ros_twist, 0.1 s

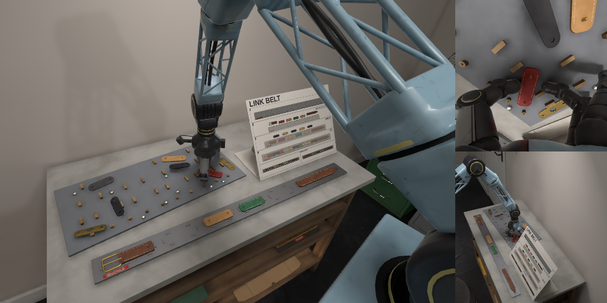R 720 -149 15, 3 -4 -100, 69 -72 5, 36, tips 0 -31 158, 30 124 157, 0 29 160, -30 123 159. Camera 161 298 633, 57 -57 -59, -67 -74 6

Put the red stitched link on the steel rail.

twist: {linear: {x: -0.003, y: -0.001, z: -0.008}, angular: {x: 0.00, y: 0.00, z: 0.00}}
gripper: {position: 0.036}
thumb: {thumb_x: 0.000, thumb_y: 0.000, thumb_z: 0.000}
index: {index_x: 0.000, index_y: 0.000, index_z: 0.000}
middle: {middle_x: 0.000, middle_y: 0.000, middle_z: 0.000}
ring: {ring_x: 0.000, ring_y: 0.000, ring_z: 0.000}
